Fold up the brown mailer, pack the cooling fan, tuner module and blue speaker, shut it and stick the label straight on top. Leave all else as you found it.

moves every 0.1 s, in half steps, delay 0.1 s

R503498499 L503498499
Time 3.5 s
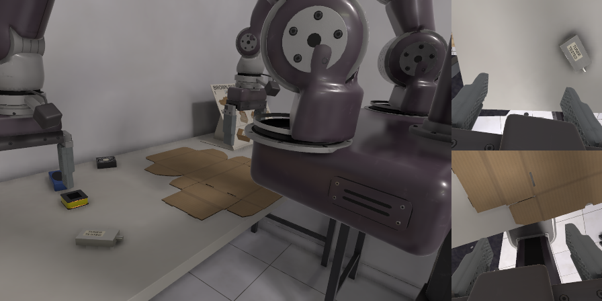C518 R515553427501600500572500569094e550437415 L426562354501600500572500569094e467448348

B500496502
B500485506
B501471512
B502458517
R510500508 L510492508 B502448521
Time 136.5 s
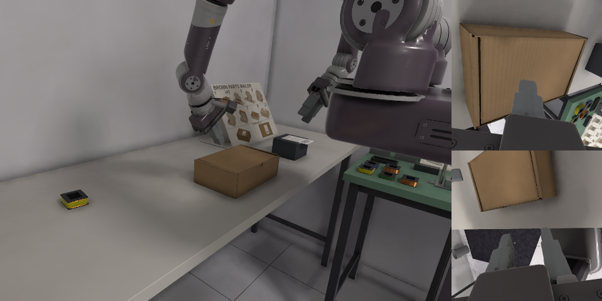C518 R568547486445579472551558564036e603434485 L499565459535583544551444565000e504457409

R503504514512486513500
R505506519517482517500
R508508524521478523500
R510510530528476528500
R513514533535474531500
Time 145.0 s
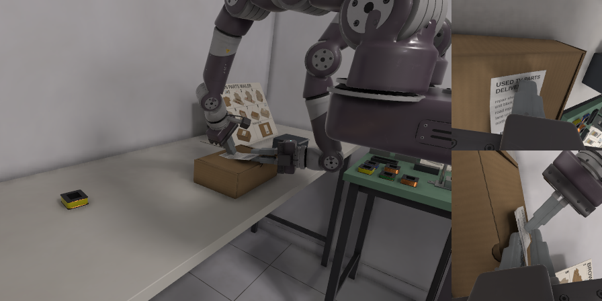C518 R526574465408514536489401508013e565500449 L510579476534582546549443565000e511471420

R520490510
R538494519
R550496537
R555490552 L506500496
R550478565 L527488481
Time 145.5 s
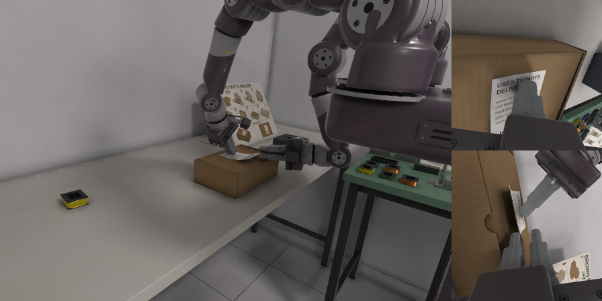C518 R532573470408514536488401508013e570499458 L510579476534582546549443565000e511471420

R542466573500500500527 L549480463
R539462576 L542494469
R536462577 L523516481
R532466582 L507518494
R530468583 L504506495
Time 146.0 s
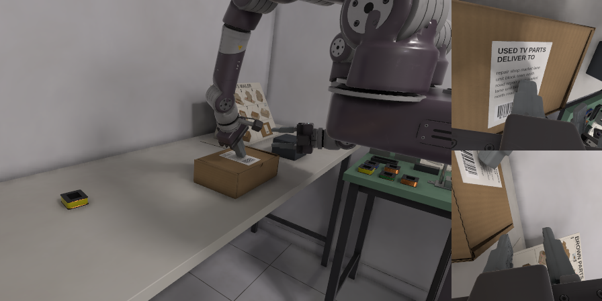C518 R545564491408514536488401508040e592490480 L518579470533582546549443566000e514468420

R530468581 L526488478
R529468574 L548478461
R521478545 L543492467
R509488514 L525516480
L508520490
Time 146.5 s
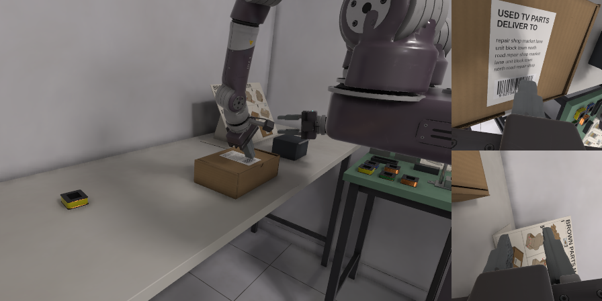C518 R552558508408514536488401508040e605482488 L525578465533582546549443566000e517464419

hold
L499502497
hold
L500496496
R499498497 L497466492
L494432483
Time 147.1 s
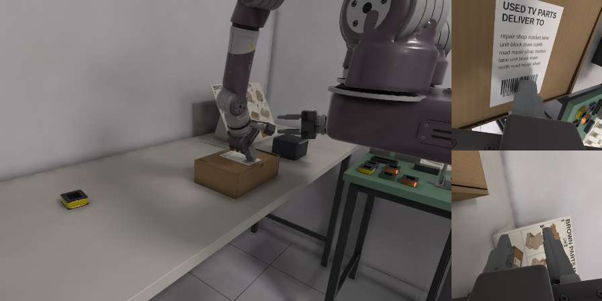C518 R552558508408514536488401508040e605481488 L526579464534582546549443565000e517465419

L483428457
L471444431500500500540
L463456419
L460460416
L460462416
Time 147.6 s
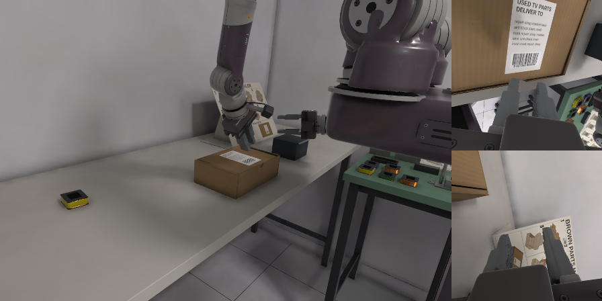C518 R552558508408514536488401508040e605481488 L520564452533582547549443566036e514450409

L461462414
L461464414
L462466421
L477478450
L493492480
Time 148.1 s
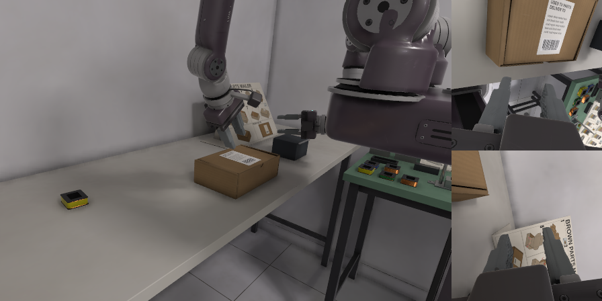C518 R552558508408514536488401508040e605481488 L510555431534582547549442565040e506441392

hold
hold
L501498498
hold
hold
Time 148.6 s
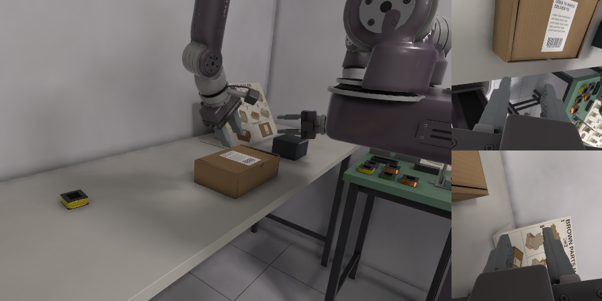C518 R552558508408514536488401508040e605481488 L509554428534582546549443566040e506440390

hold
hold
hold
hold
hold
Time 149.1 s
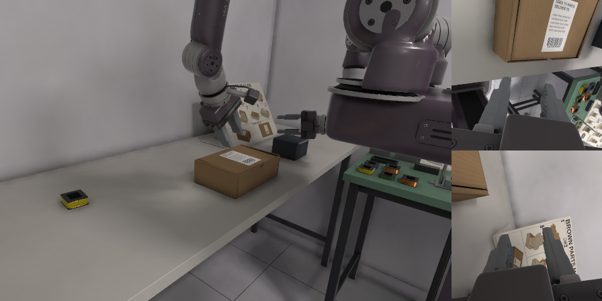C518 R552558508408514536488401508040e605481488 L509554428534582546549443566040e506440390

hold
hold
hold
hold
hold
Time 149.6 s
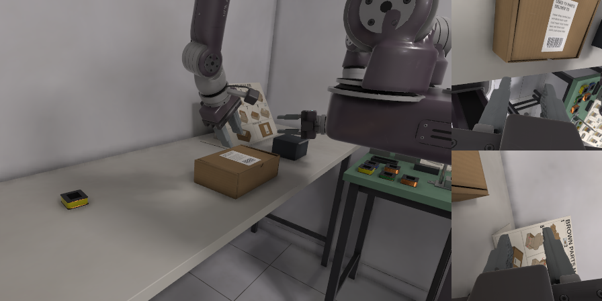C518 R552558508408514536488401508040e605481488 L509554428534582546549443566040e506440390

done
